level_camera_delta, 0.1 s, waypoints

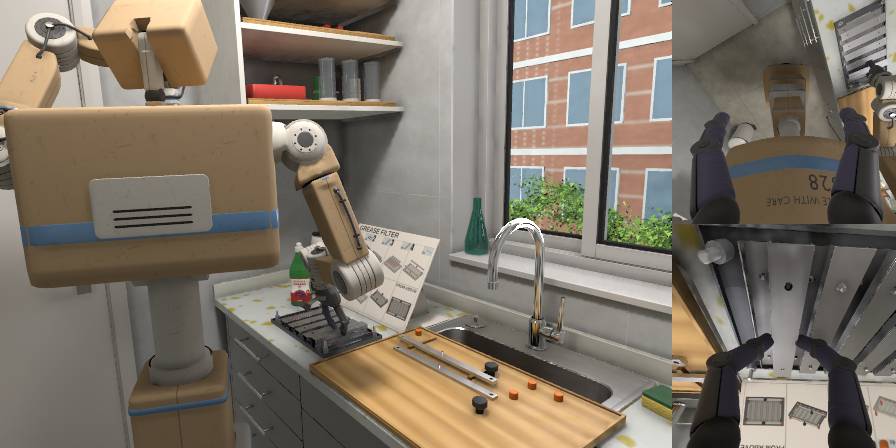R -11 516 1215, 24 96 17, -56 0 83, 23, tips 0 -20 145, 0 20 146. L -414 48 1150, 0 100 0, 98 0 20, 126, tips 0 75 146, 0 -74 147. Base. Camera 552, -1 17 99, 100 4 0

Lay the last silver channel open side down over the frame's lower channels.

R501503500500500500486t500522489i500466483 L500500500500500500500
